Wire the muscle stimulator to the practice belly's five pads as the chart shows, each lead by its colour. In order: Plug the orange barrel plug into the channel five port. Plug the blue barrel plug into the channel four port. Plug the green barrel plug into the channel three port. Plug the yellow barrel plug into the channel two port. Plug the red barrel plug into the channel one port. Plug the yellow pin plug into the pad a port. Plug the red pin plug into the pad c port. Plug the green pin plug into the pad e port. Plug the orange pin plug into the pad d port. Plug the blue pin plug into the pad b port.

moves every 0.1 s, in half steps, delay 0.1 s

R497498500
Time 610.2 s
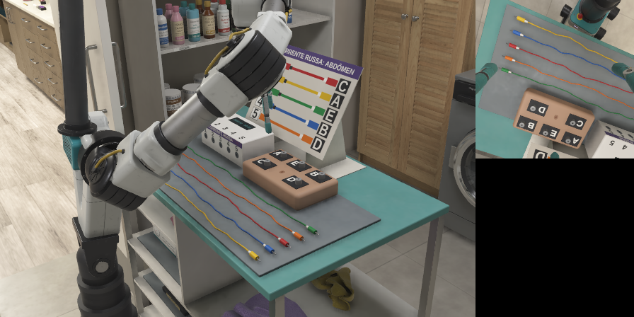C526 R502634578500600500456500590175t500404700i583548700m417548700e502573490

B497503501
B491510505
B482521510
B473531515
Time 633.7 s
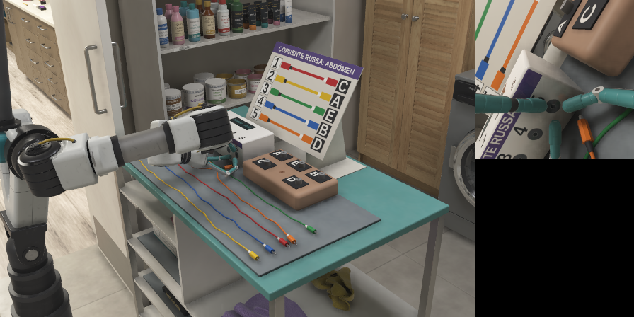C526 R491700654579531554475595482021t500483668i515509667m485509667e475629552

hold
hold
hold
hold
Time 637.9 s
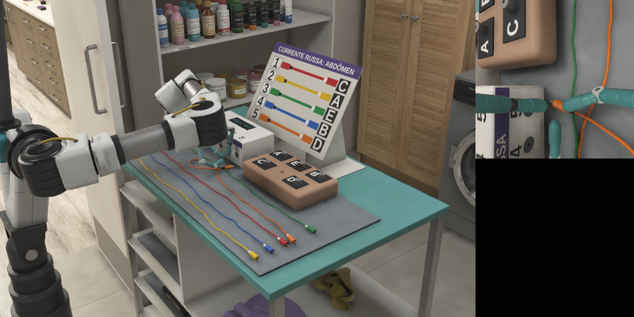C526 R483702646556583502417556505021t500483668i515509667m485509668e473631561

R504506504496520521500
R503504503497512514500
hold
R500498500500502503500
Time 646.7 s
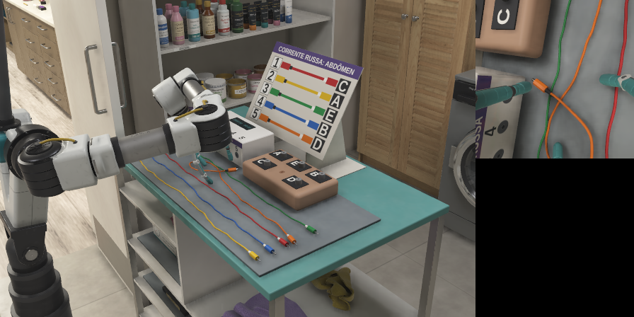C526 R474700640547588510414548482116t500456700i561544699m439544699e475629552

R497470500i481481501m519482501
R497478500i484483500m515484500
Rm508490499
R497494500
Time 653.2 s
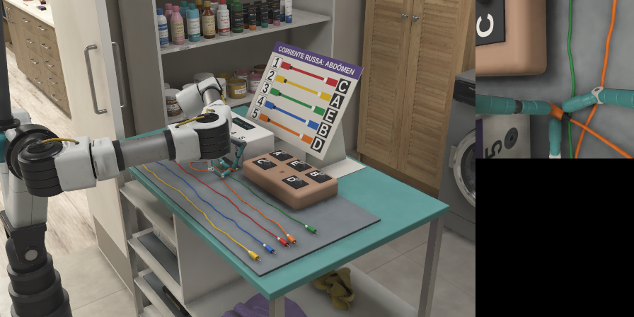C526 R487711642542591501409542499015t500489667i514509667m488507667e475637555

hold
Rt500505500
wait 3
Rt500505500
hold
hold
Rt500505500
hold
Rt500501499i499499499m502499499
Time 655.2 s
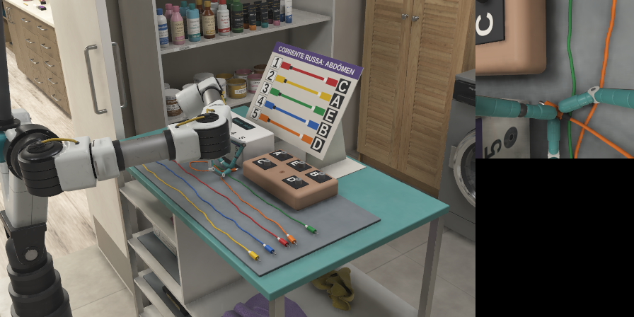C526 R487711643542591501409542499007t500496663i513505666m489505667e475637555

hold
R497508497
R494506497
R490502493
R484498490
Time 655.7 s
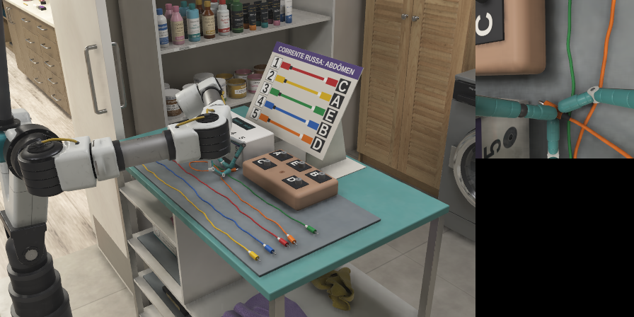C526 R487711642542591501409542499006t500496663i512504666m488504667e475637555

R479496487499496499500
R472494483499490499500
R472494480500478500500e508490466
R470496479500468500500t500501501i497500500m505500499
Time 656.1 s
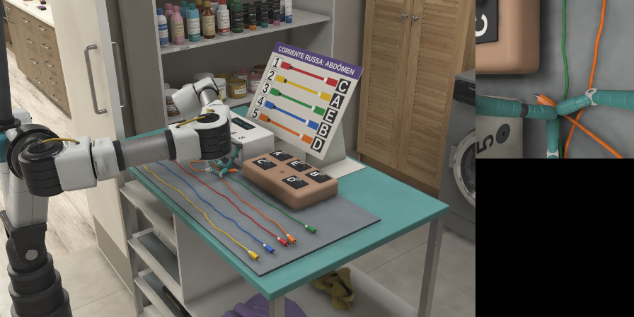C526 R483711640542591503410542494000t500497664i508504664m493503665e476636553

R470496479500460500500t500502501i498499500m504499499
R467498479500458500500t500498504i501501503m500501502
R472498480500462500500t500500503i498499503m503499502
R476498484500468500500t500503502i497499502m504499501
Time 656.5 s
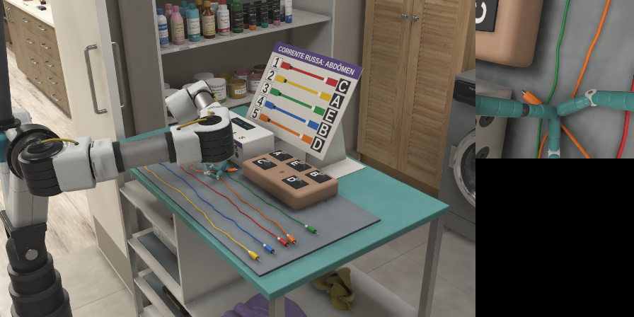C526 R479710638541591511413543476002t500496666i509505667m492504667e477635547

R484498490500480500500i496498500m505498499
Rt500505500i495497499m506497499
Ri495497499
Ri494496499m507496498
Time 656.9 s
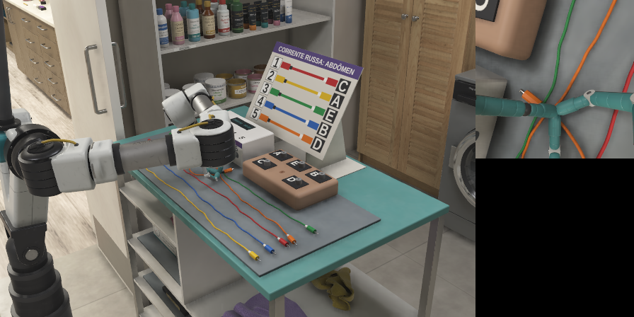C526 R477710636539590516416543467000t500498669i506504669m493504670e478635541

Ri494496498m508496497
Rt500499498i496497498m504498497
Rt500494497i501500497m499501496
Rt500489498i506503497m494504496
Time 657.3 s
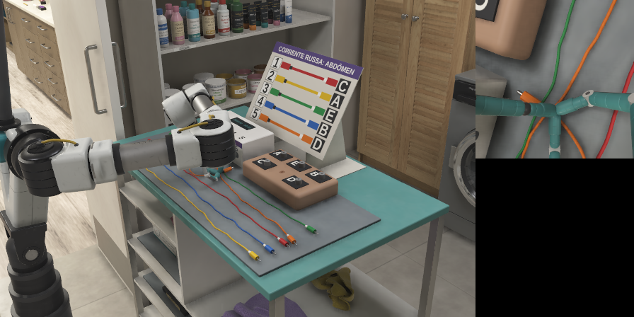C526 R477710636539591516416542467000t500496669i506503670m494503670e478635541

Rt500485499i511507498m489507498
Rt500483500i514509500m486508500
Rt500483501i515509501m485508501
Rt500484516i514508515m486508515
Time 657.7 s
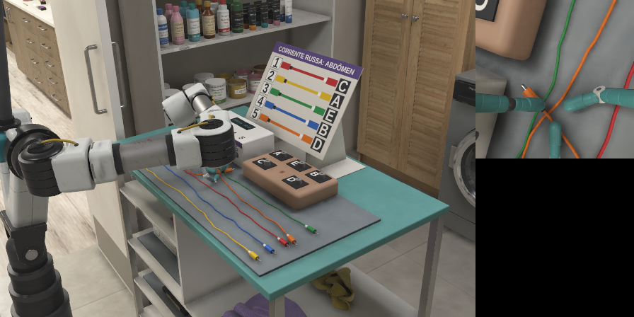C526 R477710636539591516416542467036t500474668i521513668m479512668e478635541

Rt500481531i515508531m484509531
Rt500488525m486508531
Rt500499512i511507521m483508524
Rt500500503i516510514m478510515
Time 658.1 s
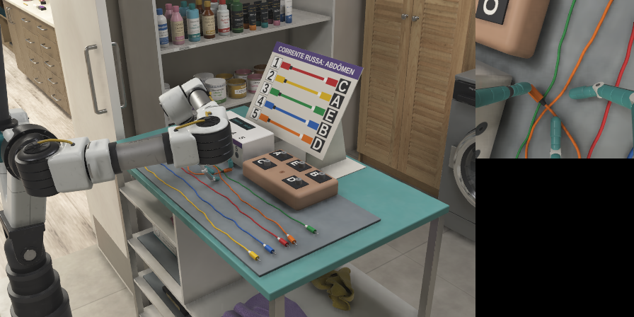C526 R475706636539591517416543467051t500456697i525514692m480513692e478633541

Rt500499502i517512511m476511511
Ri518513509m473512509
Ri520514507m470513507
Ri523515506m467515506
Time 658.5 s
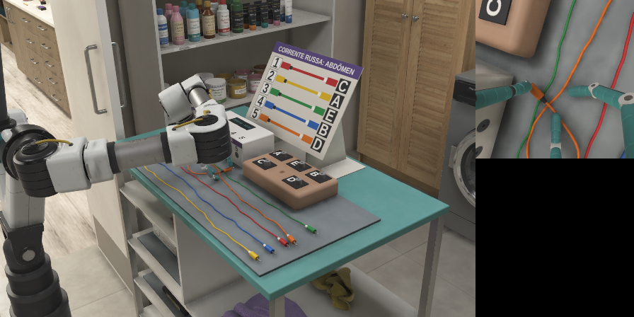C526 R474704636538591516416542466051t500456700i525514698m480513698e478633542

Ri525516505m464516505
Ri527518505m461517504
Ri530519504m458519503
Ri532520503m455520502
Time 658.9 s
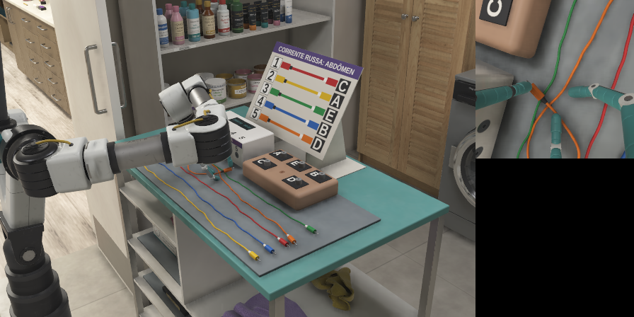C526 R475704636538591516416542466052t500456700i524515698m479515698e478633542

R514546506i535520503m453520502
R513542504i537521503m451520501
R511536506i539521503m448521501
R510530504i542521502m446521500
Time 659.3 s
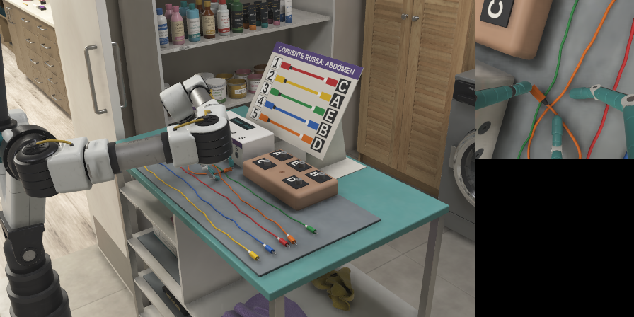C526 R475704636538591516415541466054t500456700i524517697m478517696e478633542

R508524506i544521502m445520500
R506518506i544520501m444519499
R503510508i538520500m446517499
R503504500i532519499m472513497
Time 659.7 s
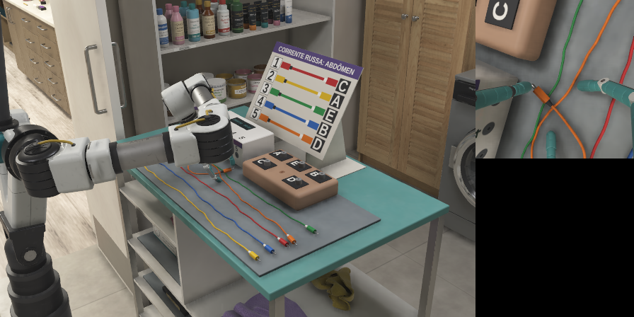C526 R476703637538591516416542466090t500456700i541521699m440524698e478632542

R503496494i527518499m488505499
R500486492i522516499m500500501
R499476493i513513500m518497503
R497470494i502507501m532493503
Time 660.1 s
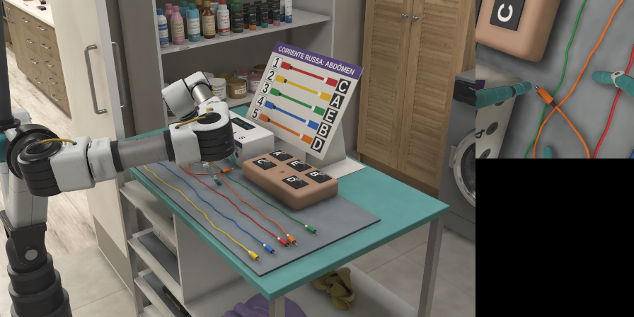C526 R477701636539591515416542466117t500456700i566537699m431530698e478631541

R496466499i483492502m530492502
R496468501i476486501m519493500
R496476501i479487500
R497484503i488492499m503499500
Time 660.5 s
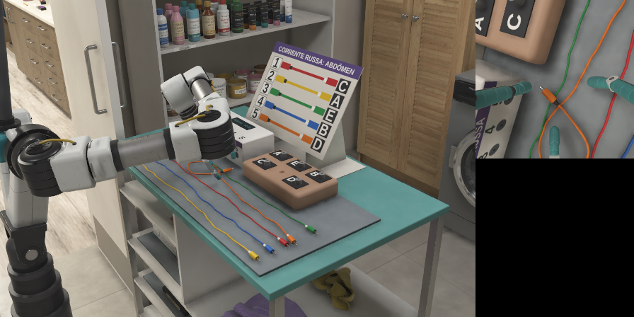C526 R477696636539591516416542467080t500456700i543526700m461522699e478629541

R497490500
hold
hold
hold
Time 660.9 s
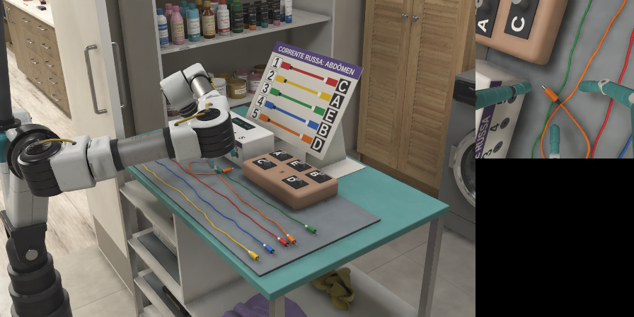C526 R477695636539591516416542467075t500456700i539522699m462522700e478628541

Rt500501500i499499500m501499500
Rt500507485i494497488m506497486
Rt500512471i490494474m511494471
Rt500512472i490494471m510494471
Rt500511484i492495481m508495483
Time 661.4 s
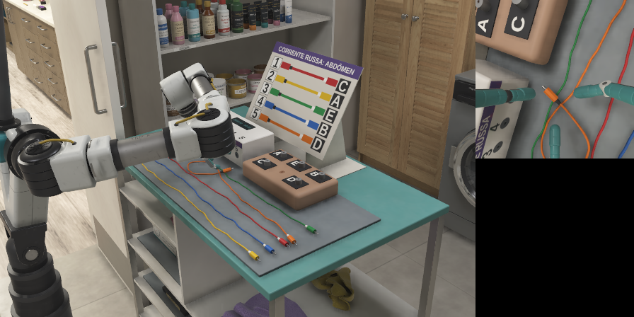C526 R477695636539591516416542467052t500467677i528516680m473516678e478628541

Rt500510495i491495493m508495495
Rt500504497i495497497m505497497
Rt500501500i499500500m501499500
Rt500501499i498499499m502499499
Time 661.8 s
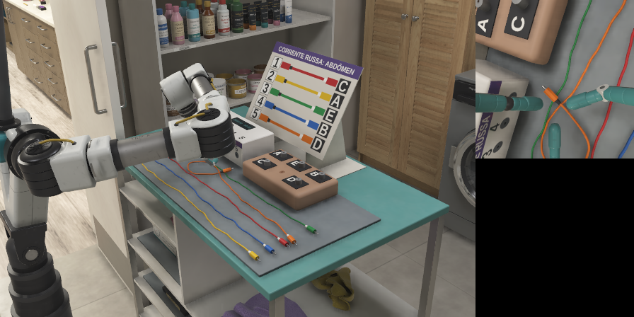C526 R477695636539591516416542467032t500477667i520511667m481511667e478628541

Rt500508497i491495496m509495496
Rt500502500i498499500m501499500
hold
hold
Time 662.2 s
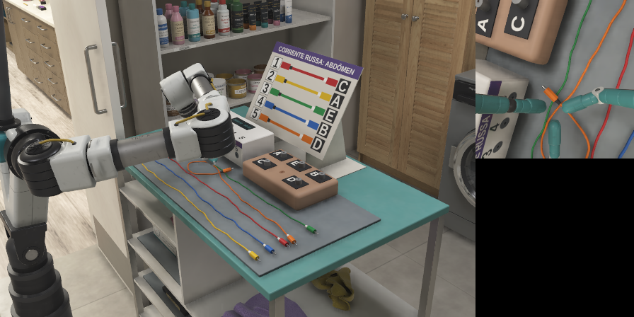C526 R477695636539591516416542467026t500480667i517510667m483509667e478628541

Rt500499501m499501501
hold
R499500501
R500504503500502500500
R504510504500504500500
R511524506500510500500
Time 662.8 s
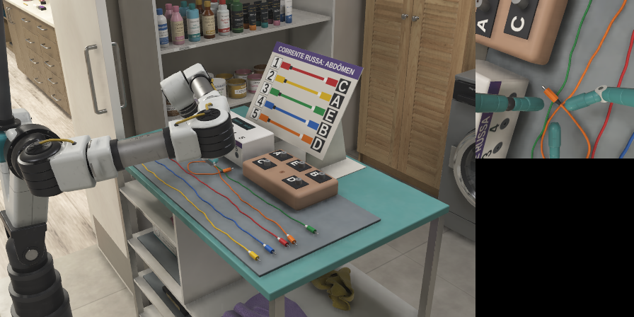C526 R477696636539591516416542467029t500479668i518511667m482510667e478629541

R518536507500514500500
R523544508500518500500
R523544508500518500500
R517532508499514499500
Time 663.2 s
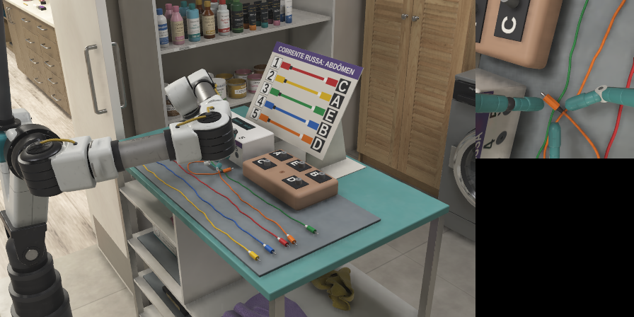C526 R481702637540591513413542474029t500479668i518511667m482510667e478631543

R508520506499510499500
R503508503
R500502500500502500500
hold
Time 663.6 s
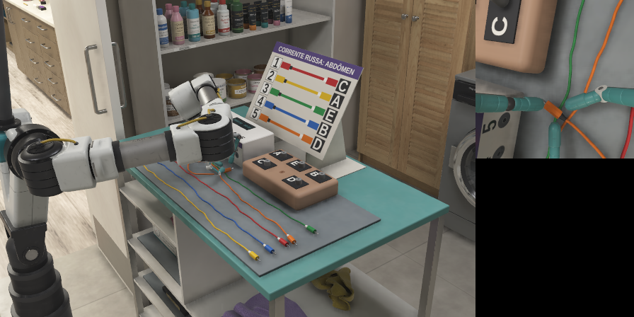C526 R483705638541591510412542478029t500479668i518511667m482510667e477633546

hold
hold
R499504507500498500500
R499510513500496500500
R499518518
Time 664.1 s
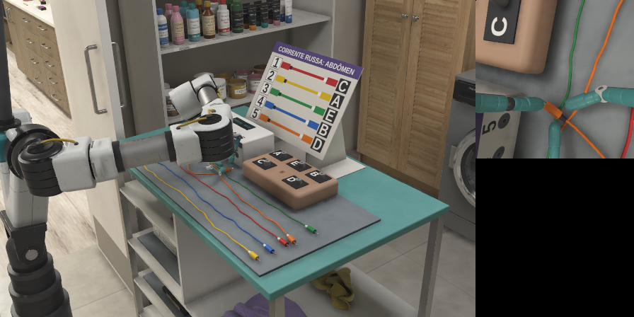C526 R483706638541591510412542478029t500479668i518511667m482510667e477634545

R499524518501496499500
R499526516
R497524508
R497518503
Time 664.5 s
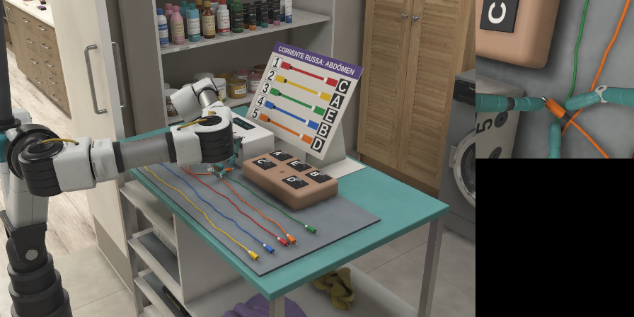C526 R483709641541591511412542476029t500479668i518511667m482510667e477636547

R497512500e500502500
R497508500
hold
Rm500502501
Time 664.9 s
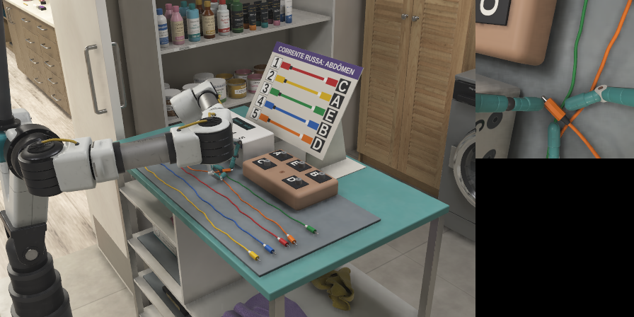C526 R483712641541591512413542476028t500479668i518510667m482509666e477636548

Ri500501501m499502502
Rm499503502
Ri499502502
R500502500m499503503
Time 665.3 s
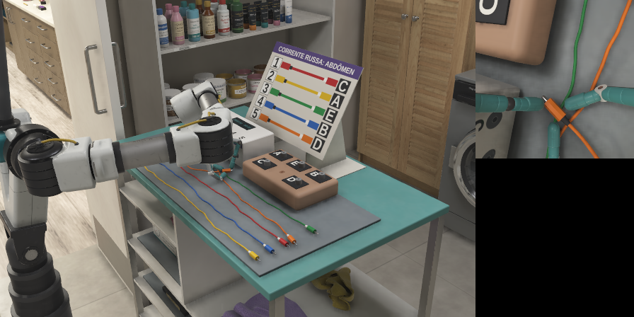C526 R483712641541591512413542476028t500479668i518510666m482509666e477636548

R499500501m499504503
R499492499
R497482497
R497472492m499503502
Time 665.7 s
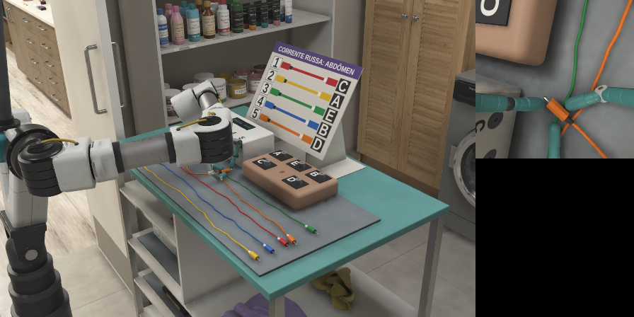C526 R483711641541591512412542476029t500479668i518511668m482510667e477636548

R496466484
R496468482i500499499m500499499
R496476484m501498498
R499486490
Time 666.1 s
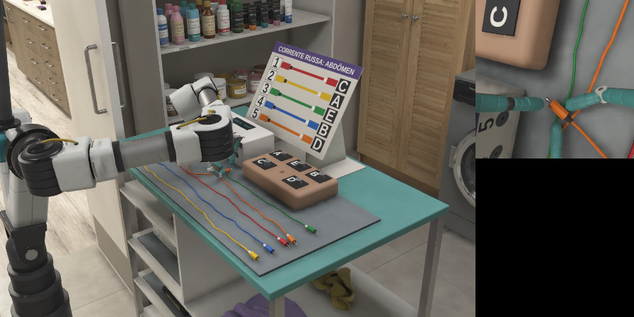C526 R483707639541591512413542476030t500479668i517511668m481512669e477633545

Ri501500500
hold
hold
R494504506499504501500
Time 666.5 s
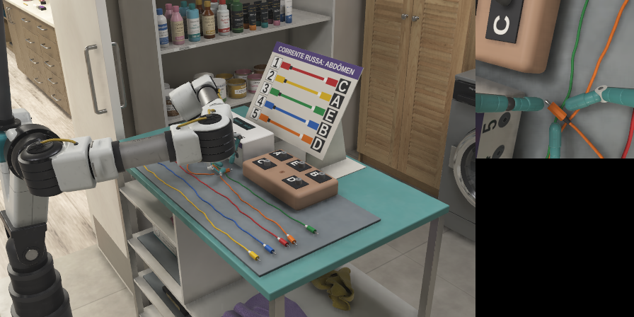C526 R483706638541591512413542476029t500479668i518511668m482511667e477633544

R492510511499510501500
R489520514499512501500
R490524513499512499500
R494524508
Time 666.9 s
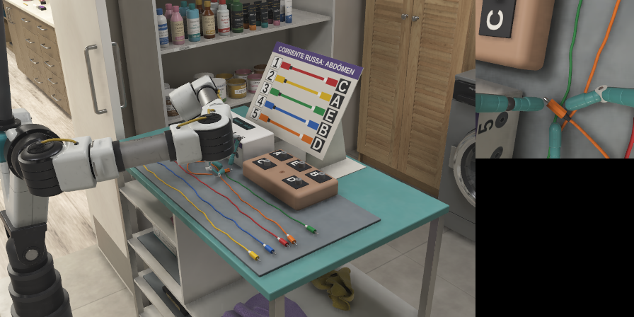C526 R482708639540591509411541480029t500479668i518511668m482511667e477634547

R496522504
R497518503
R497512500
R497510500
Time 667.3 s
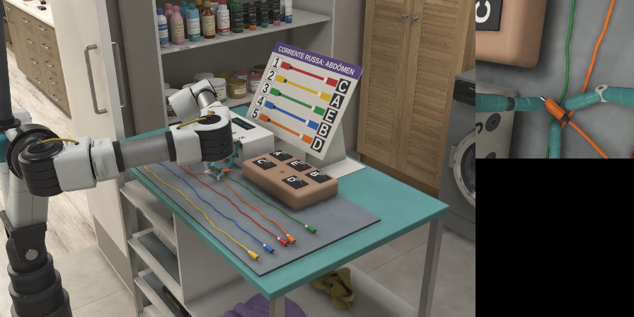C526 R482711640541591508411542482029t500479668i519510667m482510667e476636550

Rm499501501
Rm499501502
Ri499502502
Rm499502503
Ri499503503
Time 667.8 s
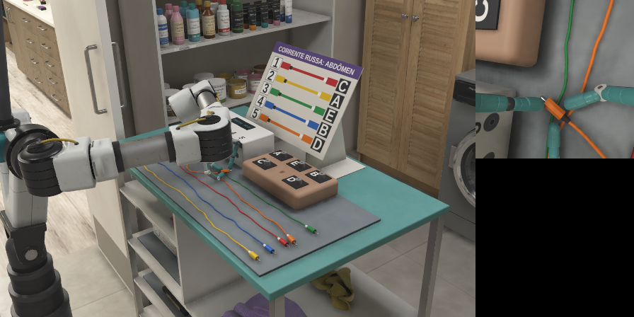C526 R482711640541591508411542482028t500479668i518509666m482509666e476636550

Rm499503503
Rt500504500i497501502m503500502
R497508500t500505500i495499501m504499501
R496508499t500505500
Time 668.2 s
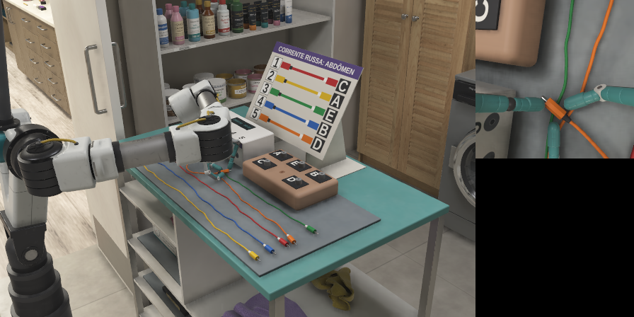C526 R482712640541591508411542482024t500482668i517508667m483508668e477636550

Rt500498500i495499500m505498500
Ri495499500
Ri495499500m505499500
Ri494499500m501502500
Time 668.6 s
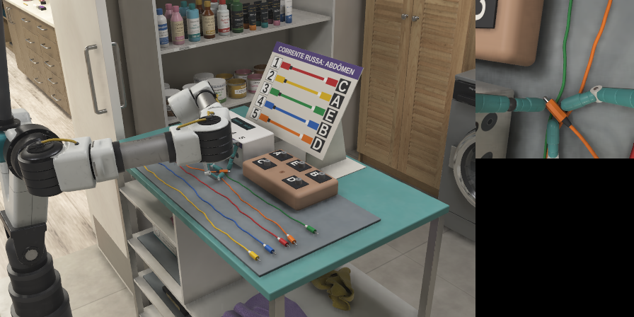C526 R481712640541591508411542482022t500480668i515507668m484506668e477636550

hold
Ri494499500
Ri495498500
Ri495498500
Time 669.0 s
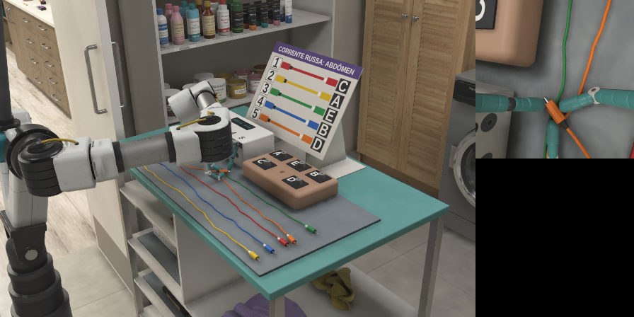C526 R481712640541591508411542483021t500480668i512505668m483507668e477636549

Rt500501499i498500499m503501499
R497500500t500504498i495499497m506500498
R497496500t500507497i493497496m509498497
R497488500t500507497i492496496m509498496
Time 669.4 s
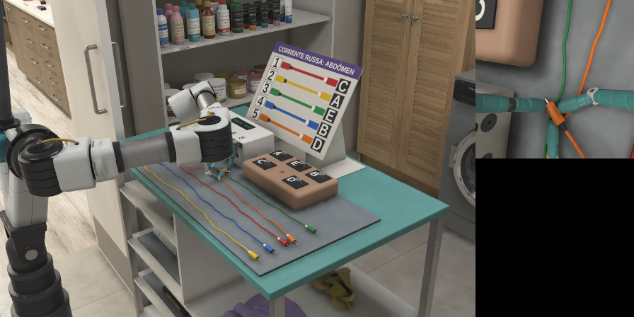C526 R481712640541591508411542483018t500482666i510505667m485506667e477636549

R497476500i492496496m508498497
R497468500t500503499i493497497
R497468500t500501500i495499498m504499499
R497476500
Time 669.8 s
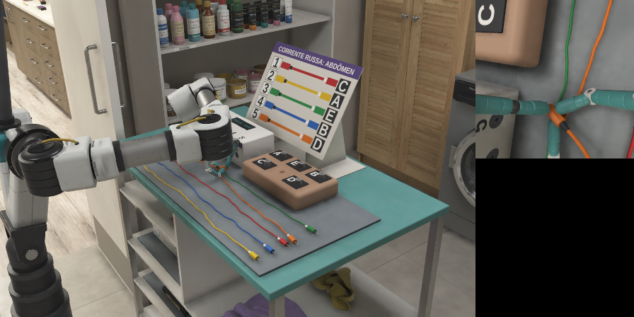C526 R481709640541591508411542482011t500486665i509503666m488506666e477635549

hold
R499492501
hold
hold
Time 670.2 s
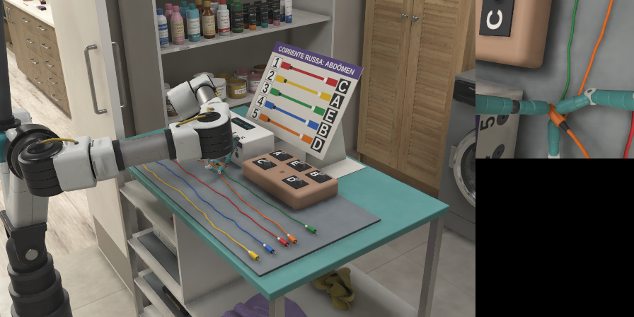C526 R481706640541591508411542482012t500486665i509503667m488506666e476634549

hold
R497494500501498499500i494498497m506498497
R497490500501496496500t500503499i492497496m508497497
R496478501506488489500m508497496
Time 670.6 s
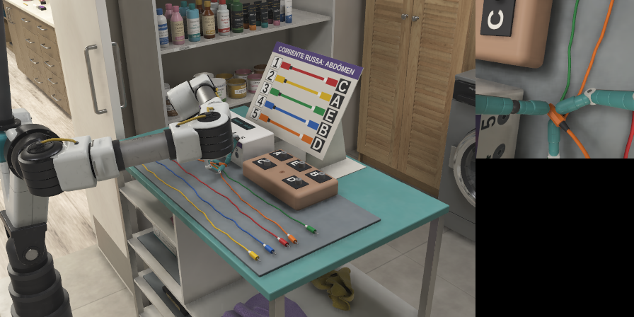C526 R481706640542590509412543482011t500486665i509503667m488506666e477633549

R496468504507482482500
R496464510510478476500t500503498
R497464517510476473500i491498496
R496470527510474473500
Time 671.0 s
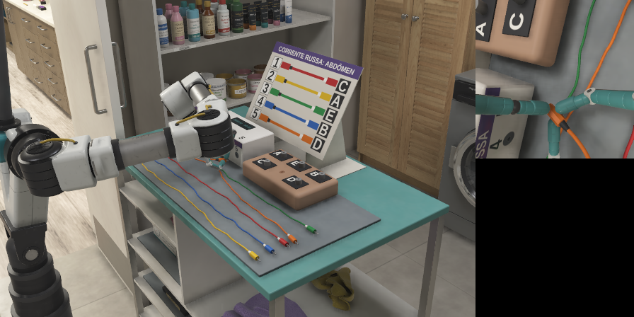C526 R482701642551584518420554475011t500487665i509503667m488506666e477630546

R497478531510474473500m507497497
R503494531511472472500e501494490
R510508530514472472500
R516522524513472473500
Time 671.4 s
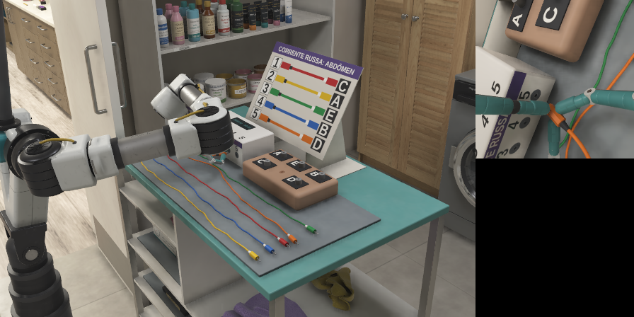C526 R483698648559574532434567467011t500487665i509503667m488506666e477629545

R520528520511476475500
R521528516507482482500
R518522513506490489500
R513512510503494494500
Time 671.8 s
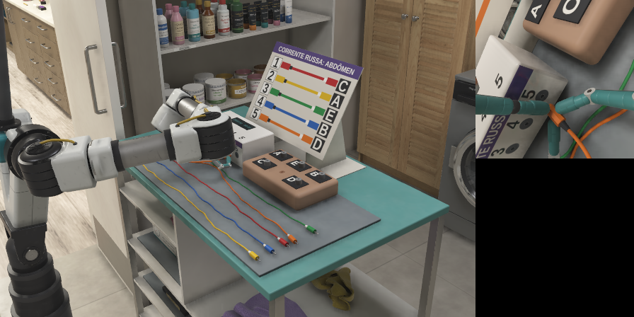C526 R487702651563566542445576464011t500487665i509503667m488506666e478631543

R507506507
hold
hold
hold
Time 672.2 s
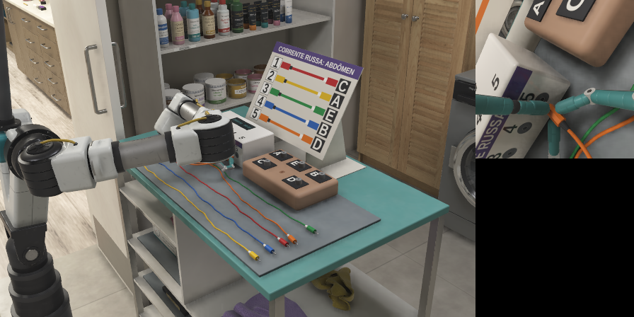C526 R488703652563564543447577464011t500487665i509503667m488506666e478633542

hold
R501496501
R504496501500502500500
R506496503
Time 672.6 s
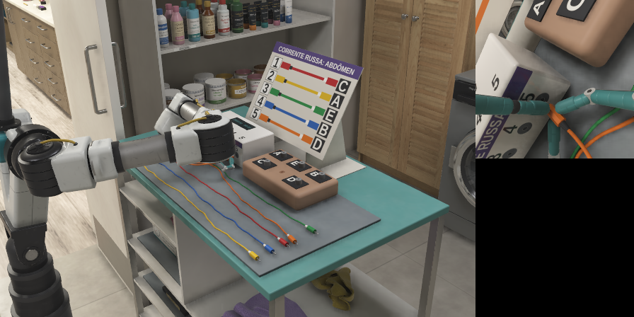C526 R489703652563564543447577464011t500487665i509503667m488506666e478633542

R506496503
R504496504
R504496504
hold
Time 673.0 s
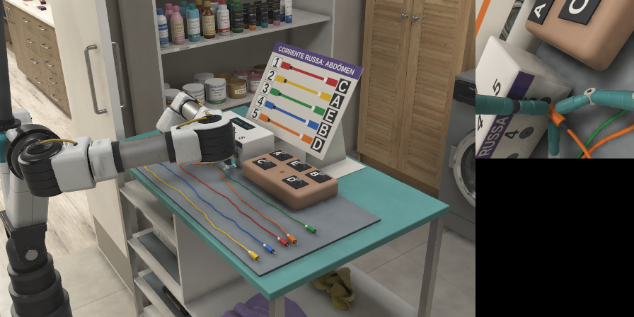C526 R490703653563564543447577464011t500487665i509503667m488506666e478633543

hold
Rt500503499i491497495m508496496
Rt500504498i490496494m509495495
Rt500505498i489496494m510495495
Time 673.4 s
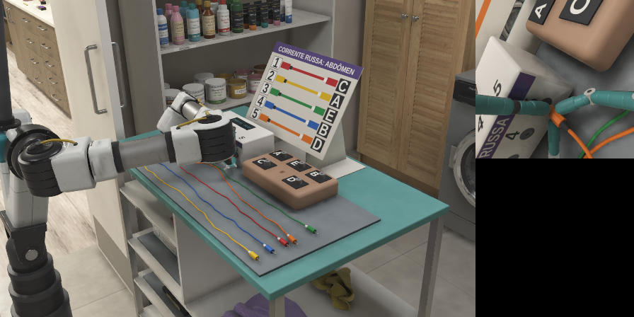C526 R490703653563564543447577464010t500487665i508503666m488506666e478633543

R499498501t500505497i488496494
Rt500504498i490496495
R499498501503500497500t500502499i492498496m507497497
R500496503507500490500t500503498i491497495m508496496
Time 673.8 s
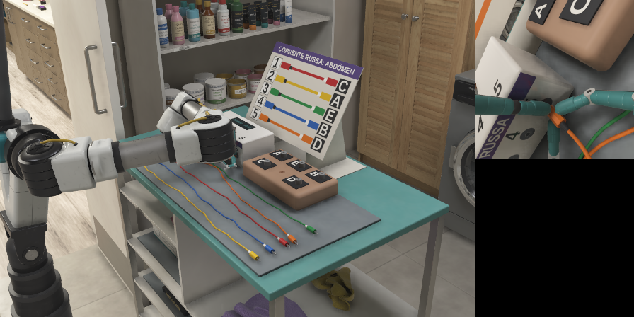C526 R490703653564564543447577464010t500488665i508503666m488505665e478633543

R501494504511500483500t500504498i490497495m510496496
R503492503516500476500t500505497i489496494m511495495
R501492501517500472500e500512506
R499492501520500469500
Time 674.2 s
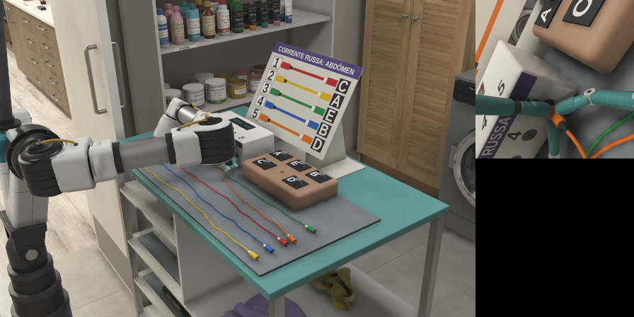C526 R491702653569555547454584469008t500490663i508503666m488506665e478634543

R499492504520500469500t500501499i488496494
R499492507520500472500t500501500m511494495e494500525
R501490507517500475500e487458544
R506488508511500483500i488497494m511495495e487448538
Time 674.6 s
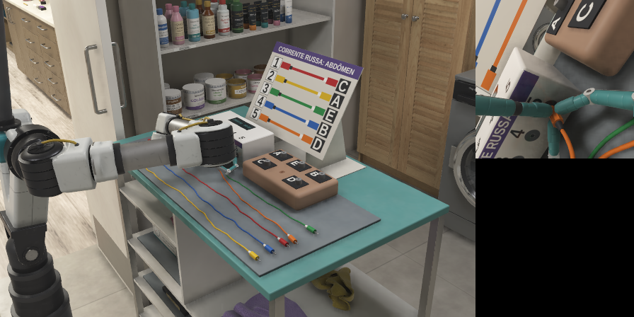C526 R492700654577536553470593480008t500490663i508502666m488505665e477635547

R508490508t500505498i487495494m512494495e492464523
Re497486506
hold
R501494504
